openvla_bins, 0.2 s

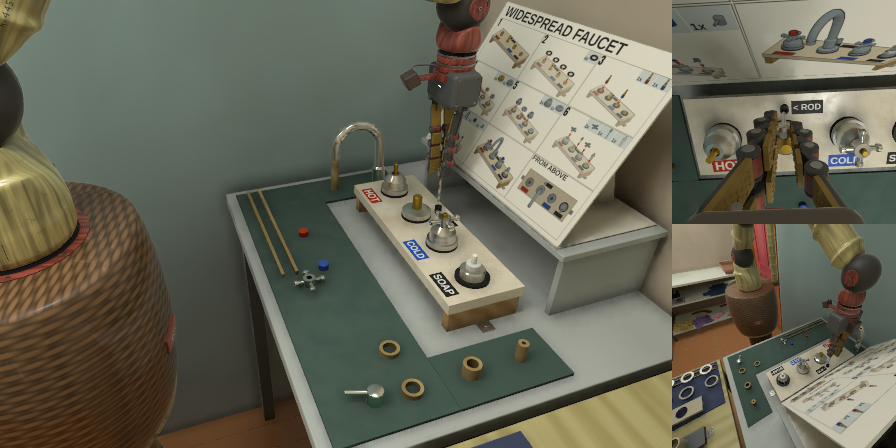R 197 -110 973, 0 84 54, 32 52 -79, 12. Camera 599, -1 -84 -55

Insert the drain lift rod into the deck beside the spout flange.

128 133 131 128 128 128 17
